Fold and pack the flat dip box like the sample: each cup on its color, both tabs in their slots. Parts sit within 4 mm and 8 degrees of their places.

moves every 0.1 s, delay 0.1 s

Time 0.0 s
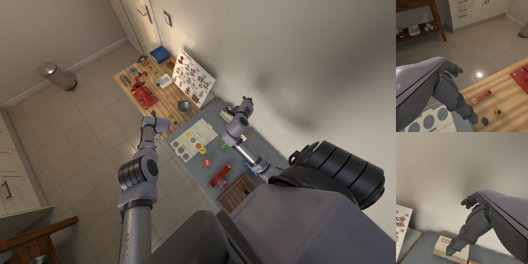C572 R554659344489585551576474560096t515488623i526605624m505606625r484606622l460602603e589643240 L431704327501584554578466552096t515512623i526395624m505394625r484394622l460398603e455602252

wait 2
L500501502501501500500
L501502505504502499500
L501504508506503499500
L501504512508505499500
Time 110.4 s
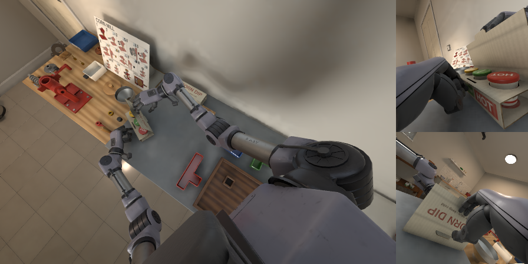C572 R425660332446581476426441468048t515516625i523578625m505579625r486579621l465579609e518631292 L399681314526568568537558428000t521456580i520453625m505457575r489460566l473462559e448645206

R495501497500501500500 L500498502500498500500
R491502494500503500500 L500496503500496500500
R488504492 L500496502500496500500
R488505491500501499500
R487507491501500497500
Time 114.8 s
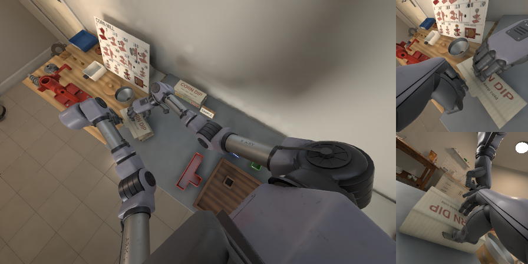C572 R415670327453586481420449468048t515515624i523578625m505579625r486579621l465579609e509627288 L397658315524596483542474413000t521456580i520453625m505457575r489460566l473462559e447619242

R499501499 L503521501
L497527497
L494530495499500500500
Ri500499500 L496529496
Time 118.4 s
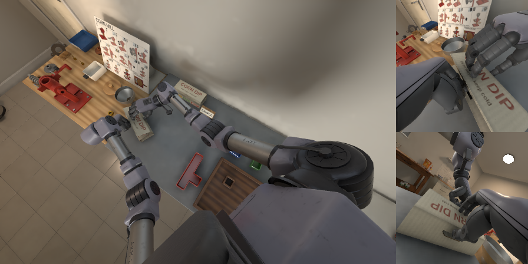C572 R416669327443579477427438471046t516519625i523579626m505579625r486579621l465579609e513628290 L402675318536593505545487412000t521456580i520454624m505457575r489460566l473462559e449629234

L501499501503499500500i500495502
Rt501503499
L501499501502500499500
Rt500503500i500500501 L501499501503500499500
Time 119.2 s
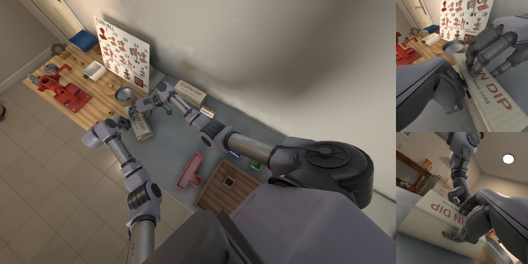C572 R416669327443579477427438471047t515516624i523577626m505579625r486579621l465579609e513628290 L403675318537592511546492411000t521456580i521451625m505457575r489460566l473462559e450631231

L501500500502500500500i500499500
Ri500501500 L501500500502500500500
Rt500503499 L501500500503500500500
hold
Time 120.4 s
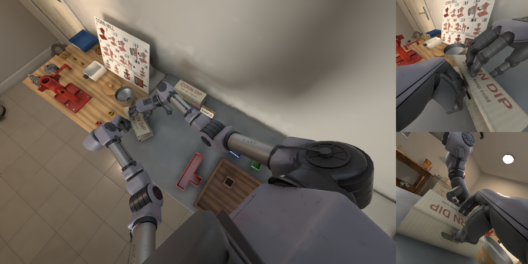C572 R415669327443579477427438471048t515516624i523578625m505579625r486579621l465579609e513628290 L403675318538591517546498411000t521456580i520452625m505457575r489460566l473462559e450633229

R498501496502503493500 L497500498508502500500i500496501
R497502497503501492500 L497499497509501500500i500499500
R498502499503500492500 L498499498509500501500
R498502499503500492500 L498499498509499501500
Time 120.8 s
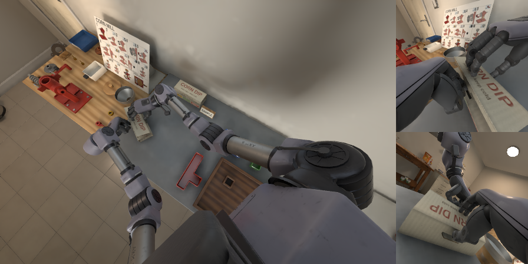C572 R415669326449584481421446472048t515516624i523579625m505579625r486579621l465579609e511630286 L402675318538589525543507410000t521456580i521451625m505457575r489460566l473462559e449635226

R498503499503500493500 L499500498508499501500
R498502499502500495500t500499500 L500500498507500501500
R499502500501500497500 L500500499
Rt501499500
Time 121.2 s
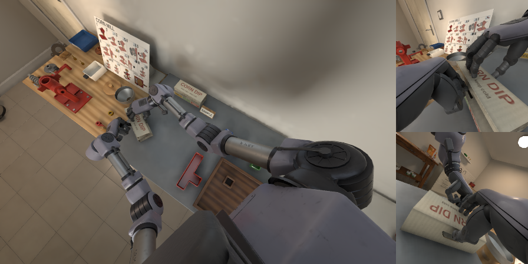C572 R415670326457589484417454470047t515516624i523578625m505579625r486579621l465579609e508628285 L401675317536586535544518412000t521456580i520453624m505457575r489460566l473462559e450638221

Li500495502
hold
hold
R500500499501500498500 L499500501502502500500i500497501
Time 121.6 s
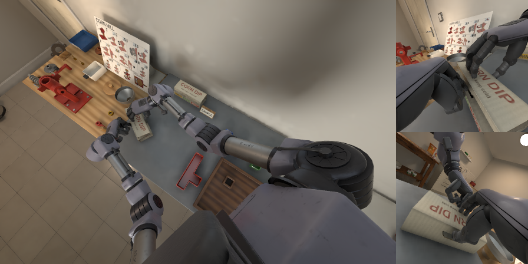C572 R415670326458589484416455470049t515515624i523579625m505578625r486579621l465579609e508628285 L401675317536586536544519412000t521456580i520452625m505457575r489460566l473462559e450638221

R500500499501500497500 L499500502503503500500
R499501498501500497500t500501500 L498500501502503500500
R499501499501500497500m500500501
R499501499501500497500 Li500499500
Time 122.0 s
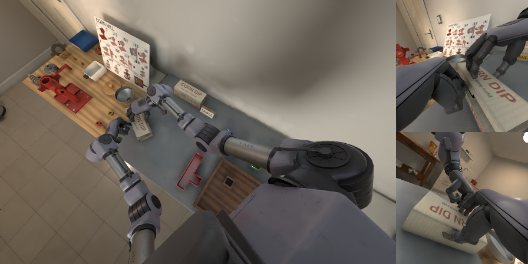C572 R415670326460591485415458469049t515514624i523579625m505578625r486579621l465579609e507628285 L401675317537585537541521411000t521456580i521451625m505457575r489460566l473462559e448638220

R499501499501500497500
R499502499501500497500 L500501500
R499502499501500497500t500502501 L500501499i500497501
R499501499501500497500
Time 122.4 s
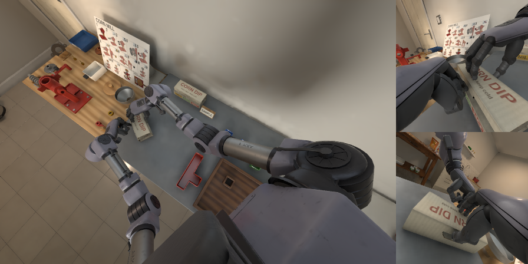C572 R414671326464592487413462469049t515514624i523579625m505578626r486579621l465579609e506627284 L400675317538585537540521411000t521456580i520454624m505457575r489460566l473462559e448638220

R499501499502500496500t501503500 L500500499i500496501
hold
hold
Rm500501500 Li500496501
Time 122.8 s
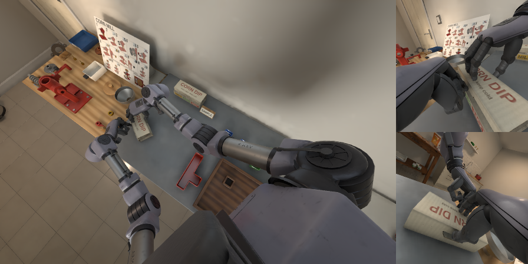C572 R414671326468594488412466468049t515515625i523579625m505578626r486579621l465579609e504626283 L400675317538585537540521411000t521456580i520453624m505457575r489460566l473462559e448638220

Li500495501
R499501500 L499500499
R499501500501500497500 L495498497503500501500
R498501499502500495500 L491495494506500501500i500495502
R498502499502500493500 L488490491509500502500i500497501
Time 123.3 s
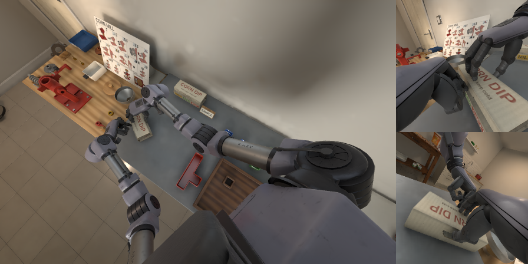C572 R414671326469595489411468468048t515516624i523579625m505579626r486579621l465579609e504625283 L400675317538584538540522411000t521456580i520453625m505457575r489460566l473462559e447638219

R498502499502500493500 L488483491511500503500i500501500
R499503499502500493500 L489477492513500504500
R499503499502500494500m500499500 L492475493513500504500
L495483496509500502500
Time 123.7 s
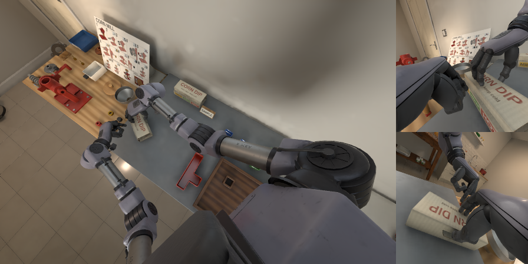C572 R414671326478597492409476467048t515516625i523579625m505579625r486579621l465579609e501623283 L395668314534579551539537416000t521456580i520453625m505457575r489460566l473462559e445641213

hold
Rm500500501
hold
R501504500500500500500t500500499i500502500m500502501r500502500l500502500 L501497498501500500500
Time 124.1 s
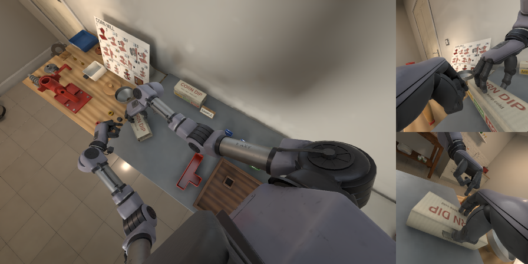C572 R414671326480598492408479467048t515515625i523578625m505578624r486579621l465579609e500622283 L394664313533576557538544419000t521456580i520453624m505457575r489460566l473462559e444642210

R503503501498500505500t500496500i501506500m500506501r500505500l499504500 L505483488504500502500
R507501502496501510500t500491500i501511500m500511501r499509500l498508500 L510468477508500504500
R511496503495501513500t500488500i501511500m500516500r499510500 L513461471510500504500
R514490503495500513500i501506500m500508500l499504500 L513462473510500504500
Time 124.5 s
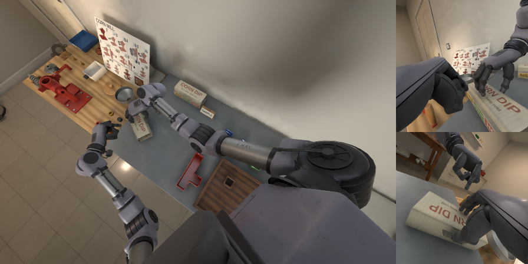C572 R415671326473596490410471467058t515511624i524585625m505584625r486584622l464584609e503624283 L395657309530573561537550422000t521456580i520453624m505457575r489460566l473462559e446644205

R519480503496500511500t500496500m500502500 L508475483507500502500
R524472501497500509500m500498500l499503499 L503489494
R528467500497500507500
R529465500497500506500
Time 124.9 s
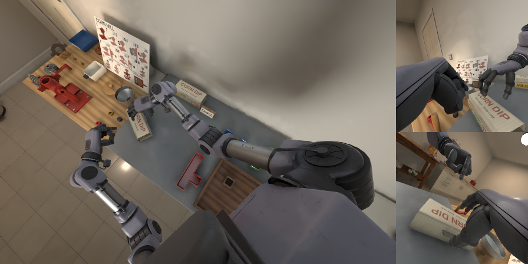C572 R422663327458590485416455470074t515503624i525591625m505592625r485590621l463589609e512633282 L399646302527568568535558427000t521456580i520453624m505457575r489460566l473462559e448647196

R530463500497499506500
R528465500498499505500
R518477500
R506492500499500501500
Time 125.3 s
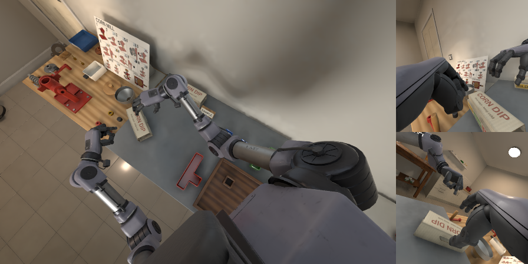C572 R433649326451585483420448471073t515503624i524591625m505591625r485590621l463588609e522638282 L399646302528568568535558427000t521456580i520453624m505457575r489460566l473462559e448647196

hold
hold
hold
hold
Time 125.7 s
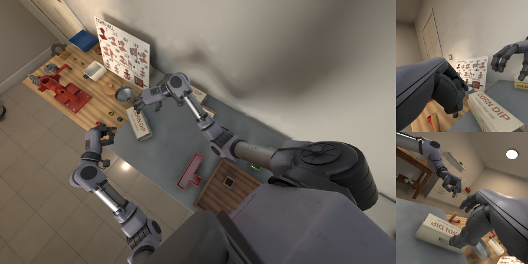C572 R435647326450585482420447471073t515503624i524591625m505591625r485590621l463588609e523639282 L398646302528568568535558427000t521456580i520453624m505457575r489460566l473462559e448647196

hold
hold
hold
hold
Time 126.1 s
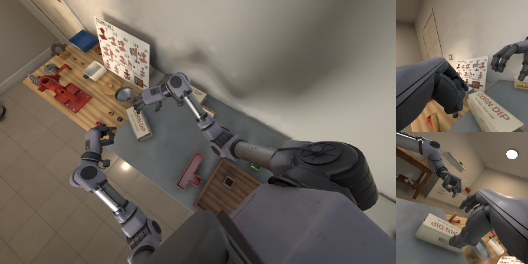C572 R435647326450585482420447471073t515503624i525591625m505591625r485590621l463588609e523639282 L399646302528568568535558427000t521456580i520453624m505457575r489460566l473462559e448647196

hold
hold
hold
hold
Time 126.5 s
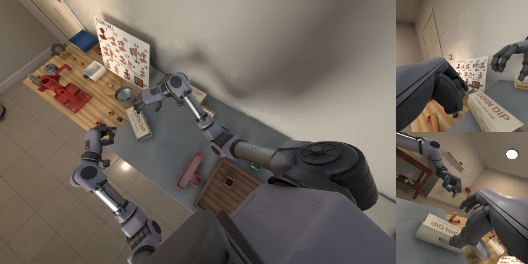C572 R435647326450585482420447471073t515503624i524591625m505591625r485590621l463588609e523639282 L399646302528568568535558427000t521456580i520453624m505457575r489460566l473462559e448647196

done
